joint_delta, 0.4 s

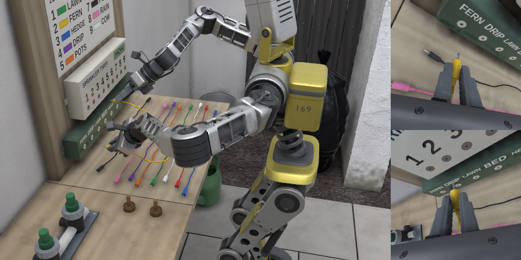R joints 109 4 -103 91 -120 59 -70, 534 118 216, 70 31 -64, 3 -91 -41, 12. L joints 105 68 -121 120 -139 35 -86, 517 242 107, 73 -24 -63, 6 -91 42, 12. Torso joints 412. Base. Camera -68 1314 909, 23 -82 -53, -96 -27 0

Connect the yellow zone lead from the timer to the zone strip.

R469474489408502448447488 L461428514374553426450488 T502 B500500500
